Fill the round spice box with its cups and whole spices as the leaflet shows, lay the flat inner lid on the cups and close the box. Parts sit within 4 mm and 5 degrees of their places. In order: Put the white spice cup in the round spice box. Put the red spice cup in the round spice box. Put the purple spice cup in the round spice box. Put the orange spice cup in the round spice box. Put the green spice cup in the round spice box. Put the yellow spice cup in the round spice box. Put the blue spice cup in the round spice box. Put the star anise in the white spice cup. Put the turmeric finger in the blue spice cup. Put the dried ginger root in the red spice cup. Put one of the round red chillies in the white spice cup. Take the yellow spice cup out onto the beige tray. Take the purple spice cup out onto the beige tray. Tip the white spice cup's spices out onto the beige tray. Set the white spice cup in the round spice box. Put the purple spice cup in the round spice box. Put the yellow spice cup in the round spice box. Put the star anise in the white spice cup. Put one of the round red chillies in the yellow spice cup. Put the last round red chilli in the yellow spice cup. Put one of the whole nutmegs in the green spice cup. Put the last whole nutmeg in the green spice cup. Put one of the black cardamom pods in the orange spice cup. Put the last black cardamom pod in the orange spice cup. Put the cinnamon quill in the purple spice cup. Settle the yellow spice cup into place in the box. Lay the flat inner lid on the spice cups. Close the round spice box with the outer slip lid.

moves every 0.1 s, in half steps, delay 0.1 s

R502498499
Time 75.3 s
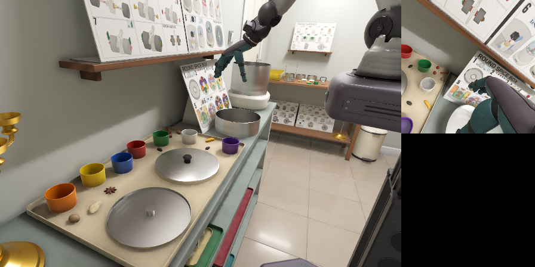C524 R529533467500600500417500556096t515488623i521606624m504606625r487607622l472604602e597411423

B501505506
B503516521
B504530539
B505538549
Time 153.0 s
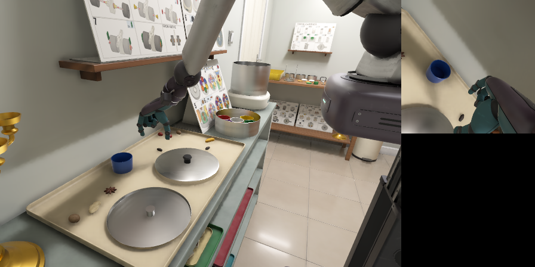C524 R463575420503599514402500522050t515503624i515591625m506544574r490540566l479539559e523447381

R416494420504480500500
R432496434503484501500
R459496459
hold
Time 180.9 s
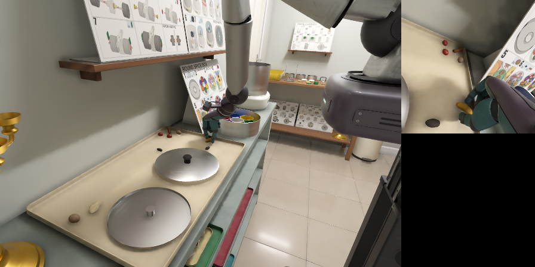C524 R513593459500600500444500583008t515530625i516563626m506544575r490541566l479539559e521461404

R503504501t500507499i500495500
Rt500507499i500495500
Rt500502499i500498499
Rt501506498i501495498m500500498r500500498l500500499
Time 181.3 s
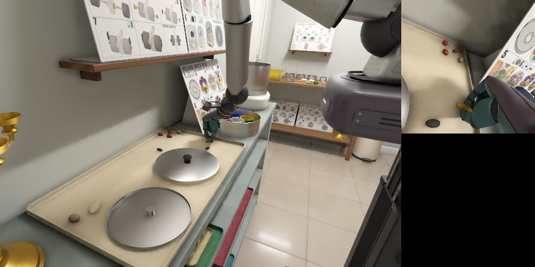C524 R513593459500600500444500583002t515534625i516559626m506544575r490541566l479539559e521461404

Rt501508497i501493497m500500497r500500497l500500497
Rl501500497
R504498498m500500497r500500497
R504488498m500500497r500500497l501501498
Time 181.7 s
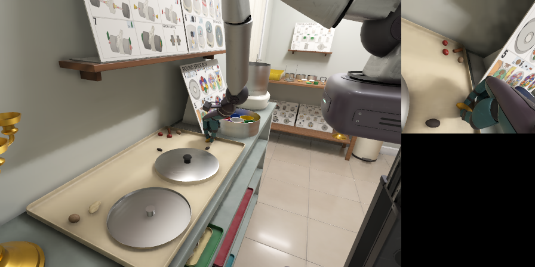C524 R513594459500600500444500583001t515535624i516558625m506544572r490541564l479539557e521461404

R504476500
R503462503m500500497r500500497l500500498
R508448512500498500500m500500497r500500497l500500498
R513436527500494500500
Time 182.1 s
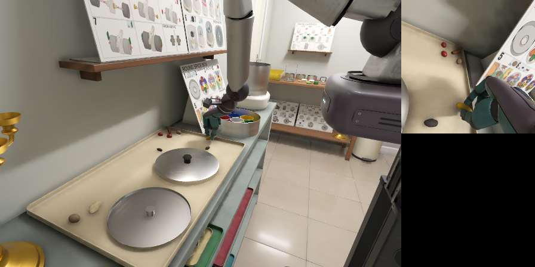C524 R514590459500600500444500583001t515535624i516558625m506544569r490541561l479540555e522459404

R525430550500488500500m500500497r500501498l500501498
R538434577500482500500
R549442596500476500500e597446605
R558452610498472501500m500500499r499501499e611458616
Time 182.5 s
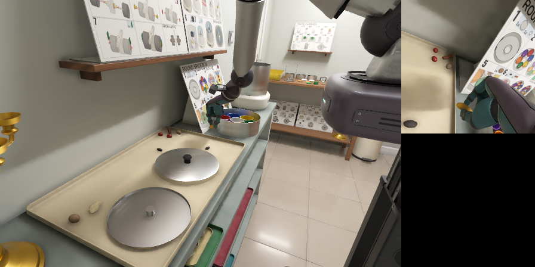C524 R518579467500600500438500579001t515535624i516558625m506544566r490541558l479541552e530448411

R563462612498468501500e621472618
R568470614500466500500
R573480614501464502500
R575488613501464502500e596522588
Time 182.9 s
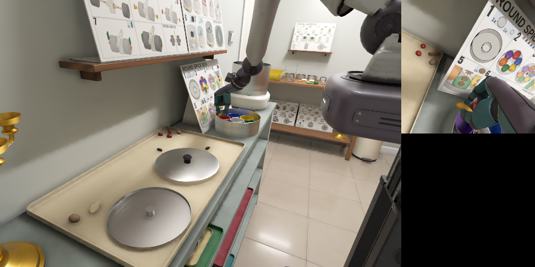C524 R527573485500600500426500567001t515535624i516558625m506544565r490542558l479541552e549442429

R575496613501464502500
R572502612500466500500
R565504602499470498500
R555506585499476498500
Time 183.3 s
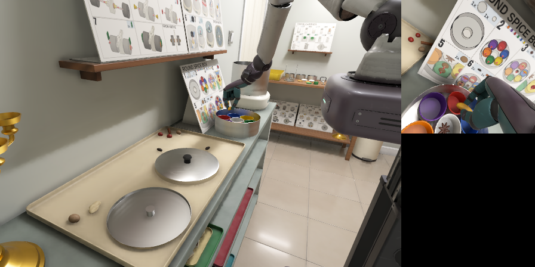C524 R539573504500600501414499551001t515535624i516558625m506544565r490542558l479541552e563447443

R538504557500482500500
R521502532
hold
R503498501
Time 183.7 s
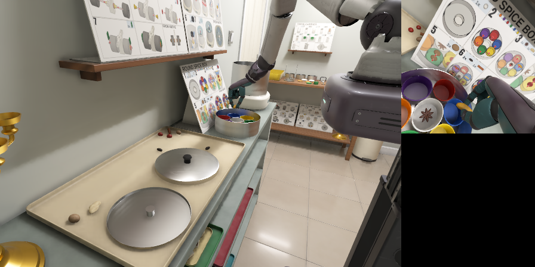C524 R545574514500600500409500542001t515535624i516558625m506544565r490542558l479541552e566455449

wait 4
R500498496
hold
hold
R500498496
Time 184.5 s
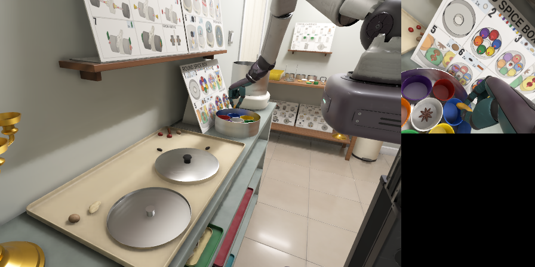C524 R545574514500600500409500542001t515535624i516558625m506544565r490542558l479541552e566455449

hold
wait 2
R503518497
R502540495
R504556494
